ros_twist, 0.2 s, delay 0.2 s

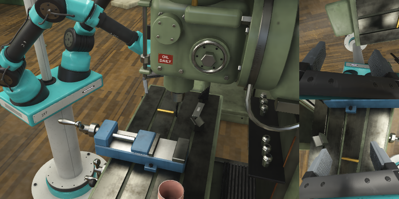R 710 15 130, 48 -43 -76, -77 -63 -12, 84. L 666 283 237, 0 0 -100, 0 -100 0, 94. Camera 1251 -742 726, -50 65 -57, 79 61 0

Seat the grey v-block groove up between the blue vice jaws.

right_twist: {linear: {x: 0.196, y: 0.076, z: -0.054}, angular: {x: -0.16, y: -0.03, z: 0.25}}
right_gripper: {position: 0.078}
left_twist: {linear: {x: 0.000, y: 0.000, z: 0.000}, angular: {x: 0.00, y: 0.00, z: 0.00}}
left_gripper: {position: 0.094}
